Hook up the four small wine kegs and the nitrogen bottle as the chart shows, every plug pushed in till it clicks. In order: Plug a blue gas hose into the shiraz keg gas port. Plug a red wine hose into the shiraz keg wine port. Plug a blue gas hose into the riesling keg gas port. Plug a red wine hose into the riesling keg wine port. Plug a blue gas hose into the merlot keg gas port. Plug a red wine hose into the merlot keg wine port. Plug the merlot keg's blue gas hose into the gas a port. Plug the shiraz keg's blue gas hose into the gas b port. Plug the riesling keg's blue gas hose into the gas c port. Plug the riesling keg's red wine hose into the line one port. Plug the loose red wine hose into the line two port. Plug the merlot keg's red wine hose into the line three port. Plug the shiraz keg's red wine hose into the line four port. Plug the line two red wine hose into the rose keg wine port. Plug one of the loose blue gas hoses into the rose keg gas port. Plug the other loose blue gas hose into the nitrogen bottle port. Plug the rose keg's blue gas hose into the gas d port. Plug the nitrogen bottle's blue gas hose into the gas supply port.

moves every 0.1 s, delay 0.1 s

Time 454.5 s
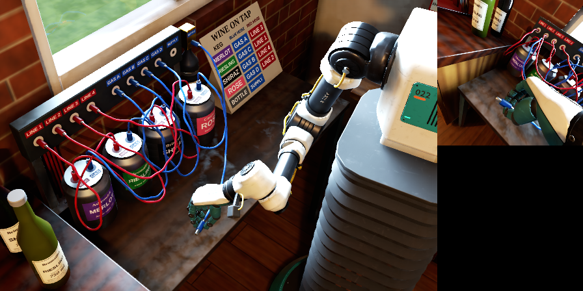C546 R491749427481597486410488541010t516535624i520560626m504559626r487555623l473555609e565729490

R504444487494511508500i499482493m500491496l500499500
R503443489493511507500r500497499l500499500
R502445491492510507500
R502454493494507506500
R502466495495505504500
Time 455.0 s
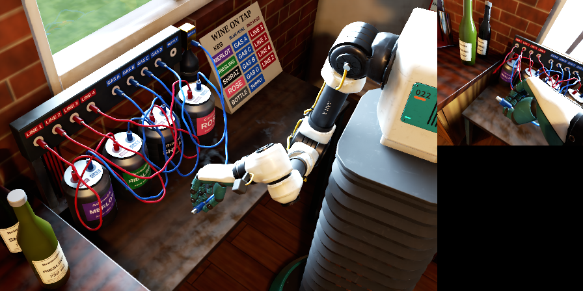C546 R492723423467592479419483557009t516535624i520560626m503558625r487555623l473554609e564731473

R502481497498503502500
Rt502521492i500485495m501493497r500497499
Rt502520493
Ri500486495
Rl500499500
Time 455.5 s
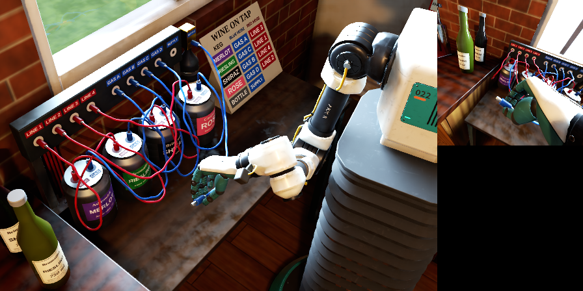C546 R492721422465591479420483558010t516534624i521560626m503558625r487554623l473554609e563731469

hold
R501498499 B500500494
B499500483
B498500470
B497499458
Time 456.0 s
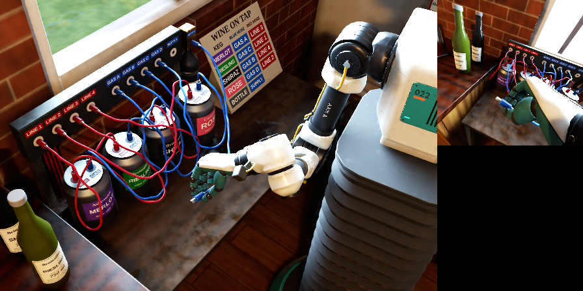C546 R491721428465591480423483562010t516534625i522560626m503558625r487554623l473553609e564731471

B497499446
B497499437
B496499430
B496499424
B496499420
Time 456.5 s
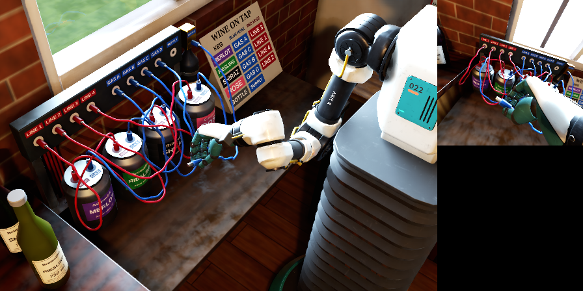C546 R490721459461591489439483577010t516534625i522560626m503558625r487554623l473553609e572731485

B496499418
Rt502524491i499485495m501493497r501497499 B495499419
Rt502527489i499484494m501492497 B495499421
Rt502525490m501493497 B496499426
Rt501521492i498486495 B496499434
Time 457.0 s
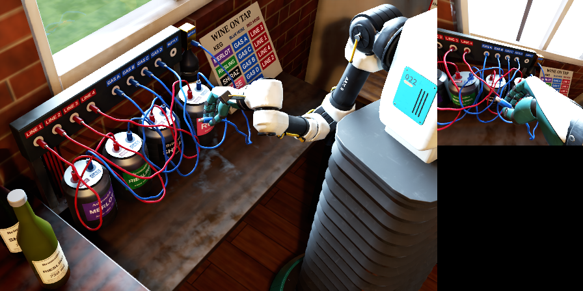C546 R499720497459591500463484591009t516534625i522560626m504558626r487554623l473553609e584731499

B497499442
B497500453
B498500464
B499500477
B500500489
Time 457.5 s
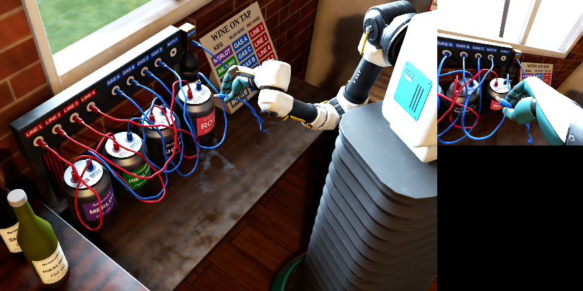C546 R509720517460591507478484596010t516534625i521560626m504558626r487554623l473553609e593731505

hold
hold
hold
hold
hold
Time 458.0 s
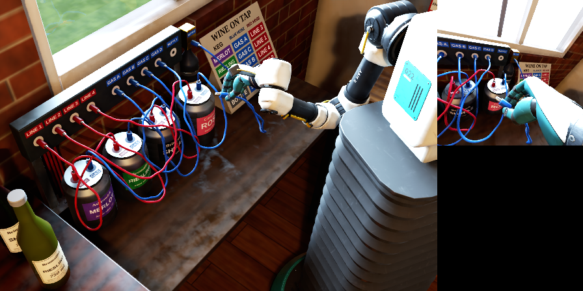C546 R509720517460591507478483596010t516534625i521560626m504558626r487554623l473553609e593731505

R492489503501500502500
R482480508501500505500
R468475516500502507500
R459478522499503507500
R454485528497505505500
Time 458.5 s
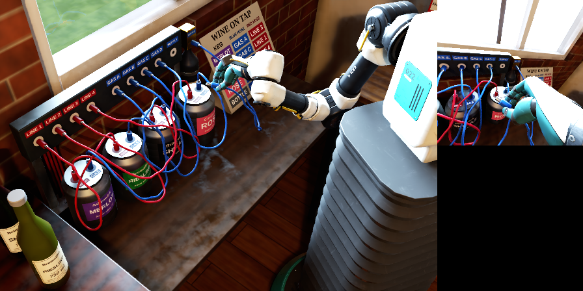C546 R497713523453588508482482597010t516534625i521560626m504558626r487554623l473553609e582727516

R455493533495506503500t502524491i499485495
R460499535492508500500t502527490i499483494m501492497
R466501535490509498500t502529488i499482493m501491496
R472502533488509497500i498481493r500497499
R478502531487509496500m500490496l500499500
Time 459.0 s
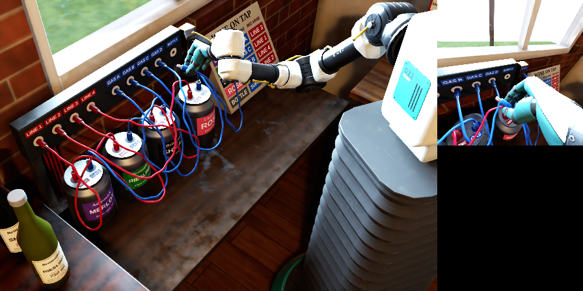C546 R478712540454589501495496600009t516535625i522560626m504558626r487554623l473553609e567712536

R485502529486510495500
R491500528486510495500
R497500526485511495500t502530487r501497499
R500500524485512495500
R503500522485513495500
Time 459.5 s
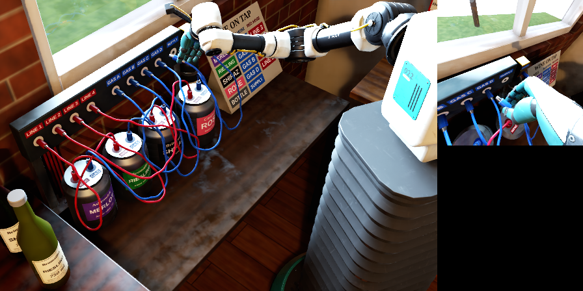C546 R473714554460591486514521597009t516535625i520560627m503558626r487553623l473552609e562696550

R505501519485512494500
R507505516486512494500
R507509515486513494500
R507514514486514494500t502527489i500482493
R505516514486513495500t502528488i500481493
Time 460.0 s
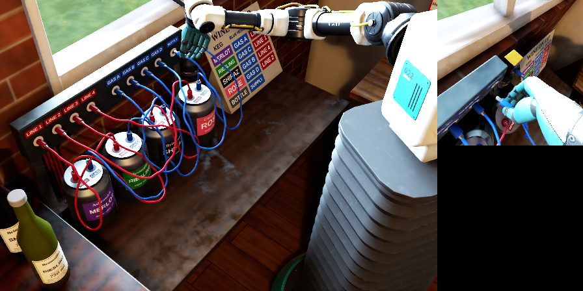C546 R476719563465589471541543581009t516535625i520560627m503557626r487553623l473552609e562686557

R503515512488511496500t502527489i500482493
R501510509491508498500t502529488i500481493r500497499
R501505504495504499500t502527489i500482493
Rt501522492i500484495m501492497
hold
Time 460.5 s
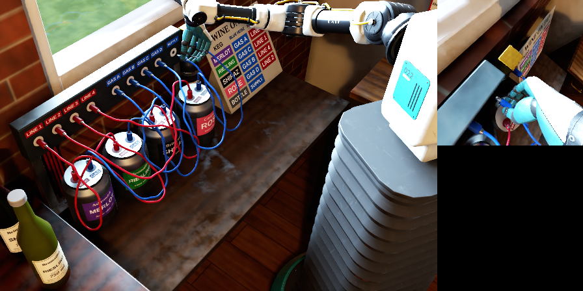C546 R476724566464586464549550571009t516535625i520560627m503557626r487553623l473552609e561685558

R501497499501500500500
Rr501496498l500499500
hold
hold
hold
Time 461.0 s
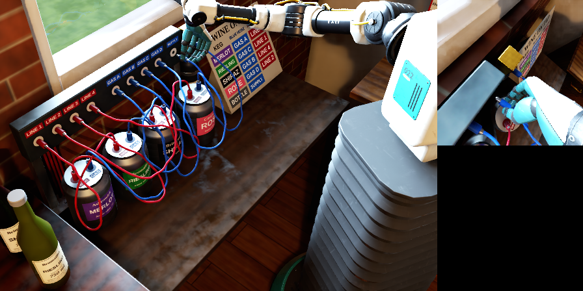C546 R476724566464587465549549572009t516534625i521560627m504557626r487552623l472551609e561685557

hold
R503498499
hold
R503498500
hold
R502498499
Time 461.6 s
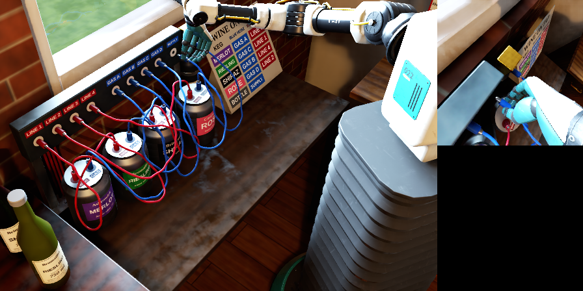C546 R477723566464586465549550572009t516534625i521560627m504557626r487552623l472551609e562684558

hold
hold
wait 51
R497497502504499499500
R493496504507497498500
R492496503506497498500t501525491i499483494m501492496
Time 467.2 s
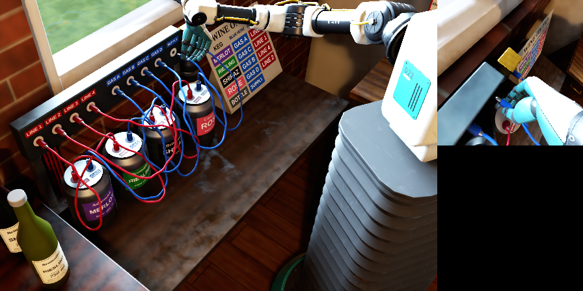C546 R476723568466588468549546574009t516534625i521560627m504557626r487552623l472551609e559687554

R494497503504499498500t501528489i499482493m501491496
R495498503503500498500t501526490i499483493
R496498503503500498500t501524491i500484494m500492496
R496498503
R497498502502500499500
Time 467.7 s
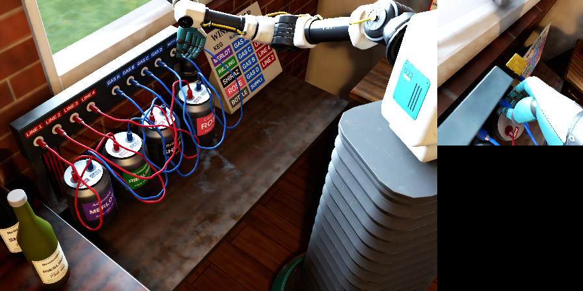C546 R472723570470591472549540577009t516534625i522559627m503557626r487552623l472551609e552690547

R498498501t501525491
Rt502528489i498482493m501492496r501495497
R499498501t502530487i498481492m501491496r501494497
Rt502532486i498480492
Rr501495498
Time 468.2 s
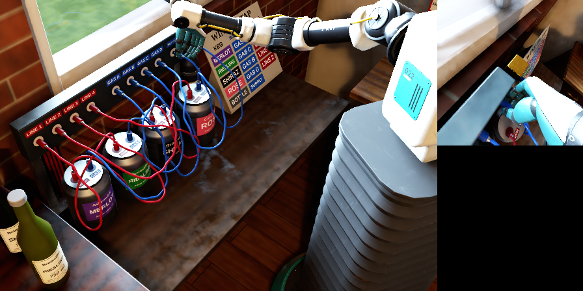C546 R472723570470592473549539578009t516534625i522559627m503556626r487552622l472551609e551690545

Rt503536483i498478491m502490495
R498498501501501499500t504540479i498475489m502488494r501494497
R496497502502502498500t504541479
R494497502503502498500m501487494
R495498502502502497500i499474489
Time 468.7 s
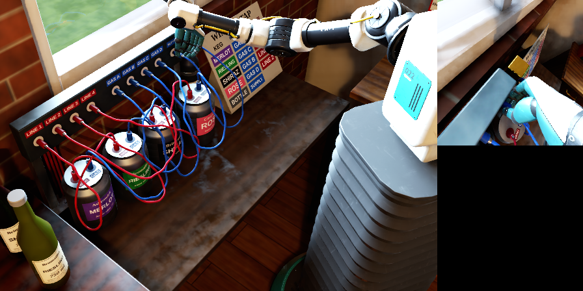C546 R471723570472593475552536578009t516534625i519559626m504557626r488552622l472551609e547690541

R497498502502502498500
Rt505542478l500499500
R497498502
hold
hold
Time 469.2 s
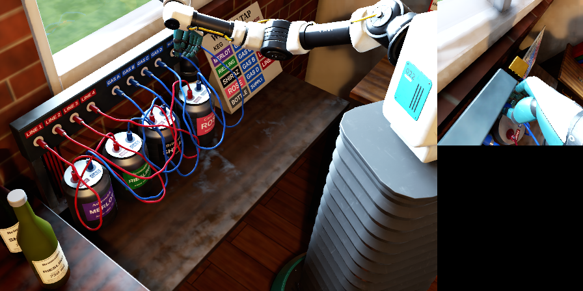C546 R471723571475594477554534577009t515534625i523558627m504557626r488553622l472550609e545689538

R495498502503501499500
R493497503505502496500
R491497503506503495500
R490497503506502495500
R491497503
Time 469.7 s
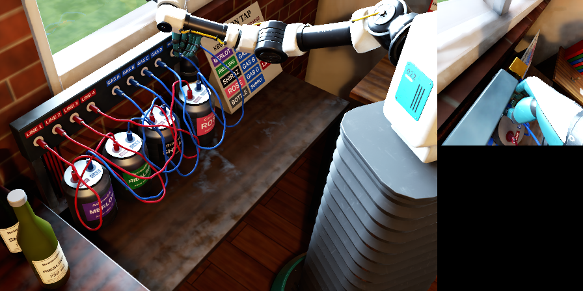C546 R470723571481597483558525578009t514534625i523558627m504557627r487553622l472550609e538686531

hold
R495497503502500501500
hold
hold
R495498503501500502500
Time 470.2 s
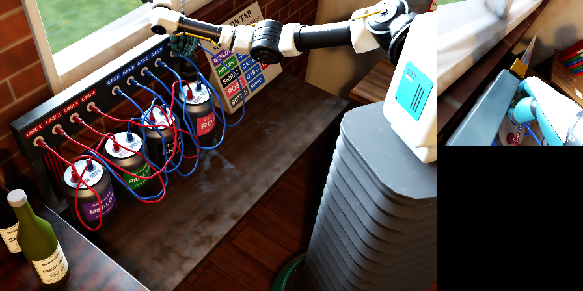C546 R470723571484597485559522578009t514534625i522558627m504557627r487553622l472550609e536685529

hold
hold
hold
R500498500500500501500t505541480m501486493
R503498497500500500500t504532486i497483493m501491495r500498498l499504500
R504498497t501510496i499499498m501502498r500507499l499509501
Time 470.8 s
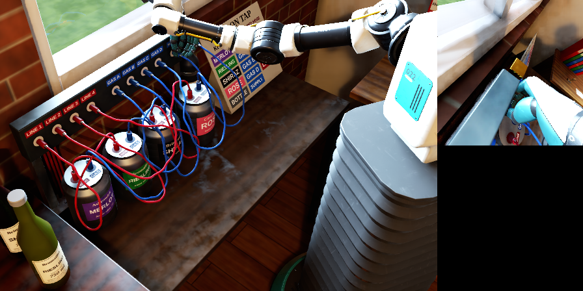C546 R470723571483597484559523578009t515534625i522558627m503557626r487553622l472551609e538686530

R504498497499500500500t500495500i500506499m500507499r500509499l500515500
R505497498496501505500t500493499i500507498m500509499r501509499
R506495500492501509500t500492500i499506499m500508500r500508500l501506499
R509491501489499511500t500496500i499503500m500503500l500505500
R511488500488497511500t500499500r500502500
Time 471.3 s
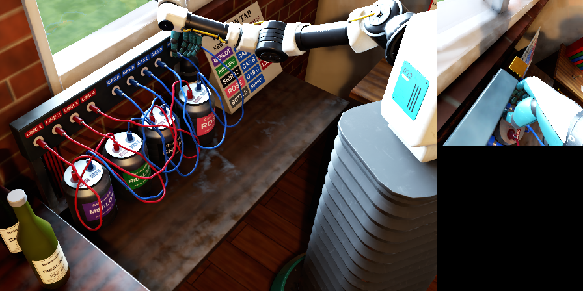C546 R471722571474594476556535575025t515527624i521567625m504567625r487566621l472566609e545688539

R514485496490497509500t500501500i500499500
R517484492492498506500
R519483488495499502500
R521483486497499499500
R519485486499499498500
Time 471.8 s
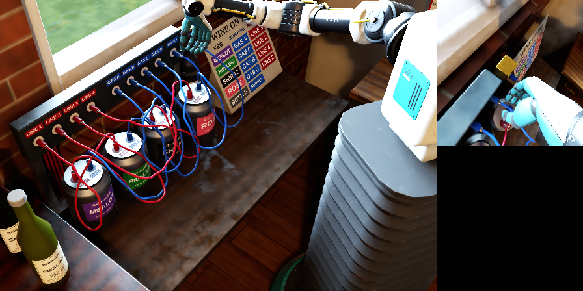C546 R480714566468588465551547572023t515528624i521566625m504566625r488566621l472568610e561680559

R515489489500499498500
R509493494
hold
R502498499
hold
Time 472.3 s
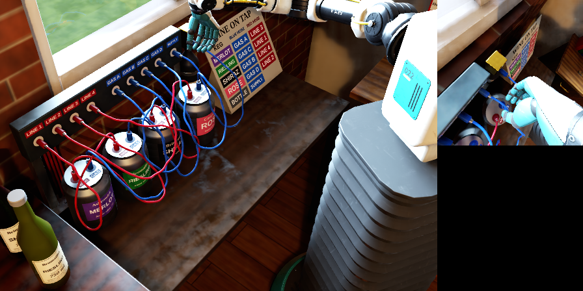C546 R483712564469588465551547572023t515528624i521566625m504566625r488566621l472568610e565673565

hold
hold
B498503500
B493511500
B487522500
R505495496500500500500 B481532500
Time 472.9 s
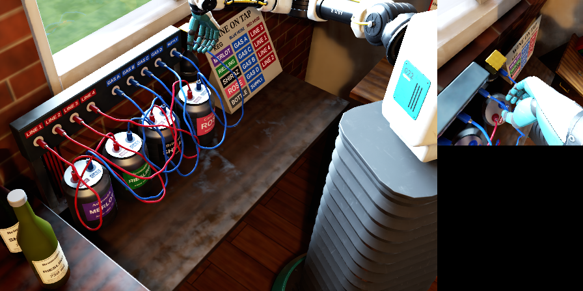C546 R484713563470588464551547572023t515528624i521566625m504566625r488566621l472568610e569673562

B476540500
B472545500
B472545500
B475541500
B480534500
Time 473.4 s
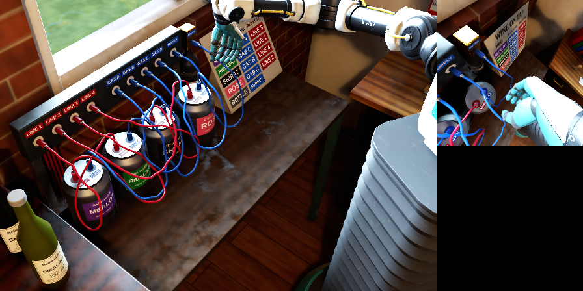C546 R505711546469588465551546572023t515528624i521566625m504566625r488566621l472568610e588674546

B486524500
B493512501
hold
hold
hold
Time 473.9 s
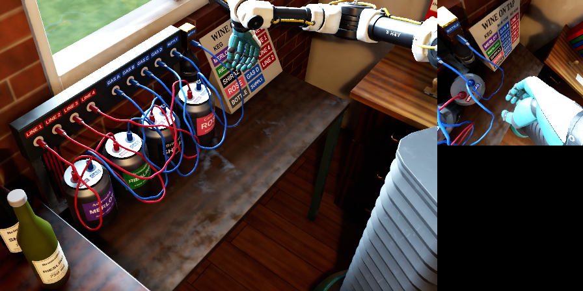C546 R512713540470588464551547572023t515528624i521566625m504566625r488566621l472568610e593674540

hold
hold
hold
hold
hold
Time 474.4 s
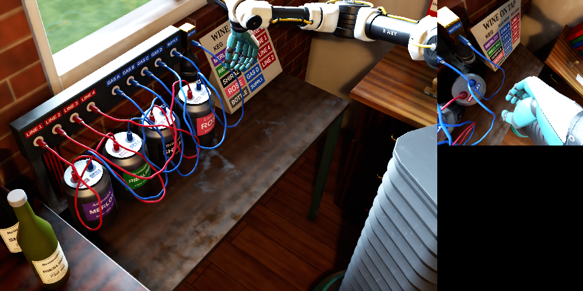C546 R512712540470588464551547572023t515528624i521566625m504566625r488566621l472568610e594674541

hold
hold
hold
hold
hold
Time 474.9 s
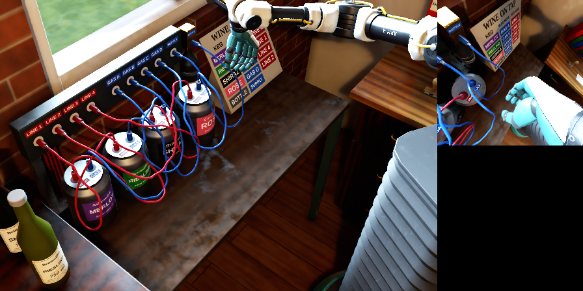C546 R512712540470588464551547572023t515528624i521566625m504566625r488566621l472568610e593674541

hold
hold
hold
hold
hold
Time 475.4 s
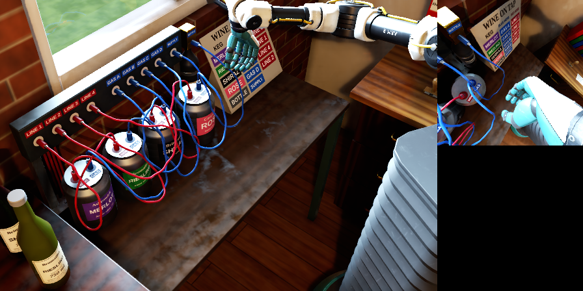C546 R512712540470588464551547572023t515528624i521566625m504566625r488566621l472568610e593674541

hold
hold
hold
hold
hold
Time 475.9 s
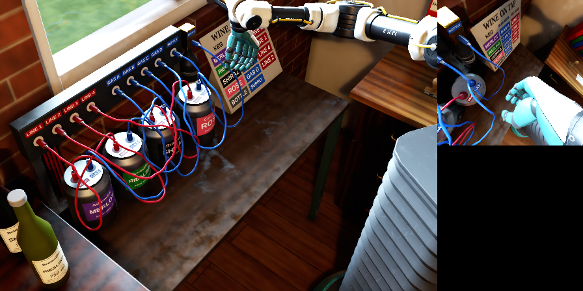C546 R512712540470588464551547572023t515528624i521566625m504566625r488566621l472568610e593674541

done
